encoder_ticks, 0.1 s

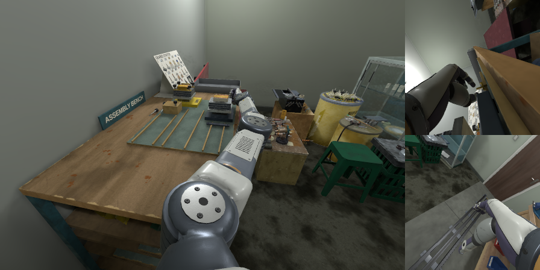R joints 96 15 -73 83 -120 94 -117, 625 1 110, 0 0 -100, 100 0 0, 96, tips 15 -12 123, 21 106 124, 4 106 125, -13 107 122, -28 104 102. L joints 81 52 88 26 -133 -16 -20, 319 1021 48, -59 74 -31, -76 -64 -9, 7, tips 15 -31 125, 15 -62 125, 6 -44 74, -10 -40 66, -21 -39 59. Torso joints 504. Base. Head 83 31. Camera 61 89 389, 10 85 -52, 99 -12 0
3144,2213,1220,2998,678,3121,719,96,15,-12,123,21,106,124,4,106,125,-13,107,122,-28,104,102,2966,2635,3053,2343,540,1861,1818,7,15,-31,125,15,-62,125,6,-44,74,-10,-40,66,-21,-39,59,504,0,0,2048,2993,2406

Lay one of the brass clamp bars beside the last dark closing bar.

3144,2214,1220,2998,678,3121,719,96,15,-12,123,21,106,124,4,106,125,-13,107,122,-28,104,102,2943,2641,3045,2330,545,1857,1843,7,15,-31,125,15,-63,126,6,-43,74,-10,-40,66,-21,-39,59,504,0,0,2048,2993,2406
